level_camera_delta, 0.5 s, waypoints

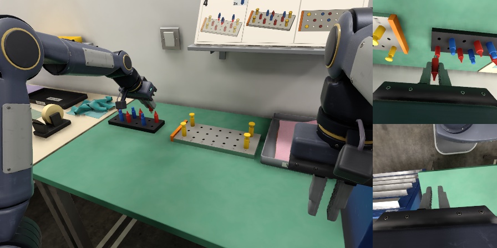R 177 279 227, 0 100 0, -90 0 43, 13. L -154 343 760, 25 82 52, -90 0 43, 14. Base. Camera 451, -3 49 87, 100 7 0

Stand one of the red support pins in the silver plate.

R500500500 L688499457500501500486 B500500500
